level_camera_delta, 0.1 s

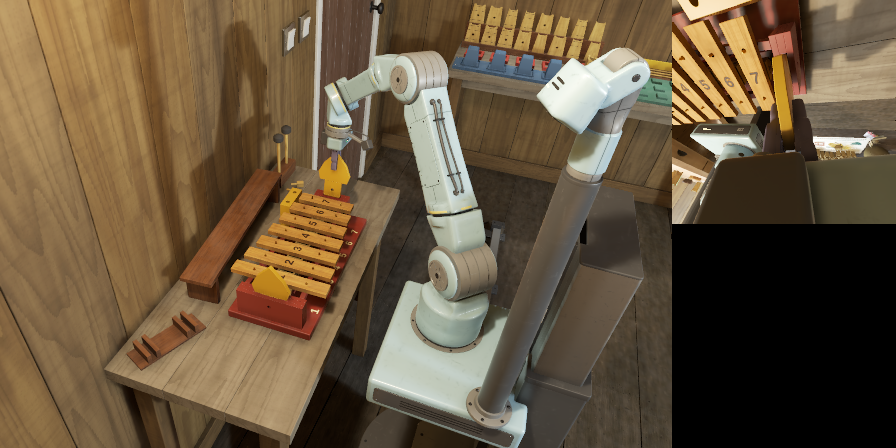R 37 790 1262, -4 99 -15, 32 15 94, 9. Base. Camera 979, 3 62 78, 100 -5 0

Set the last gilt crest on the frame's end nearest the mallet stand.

R500503500504500499491 B500500500
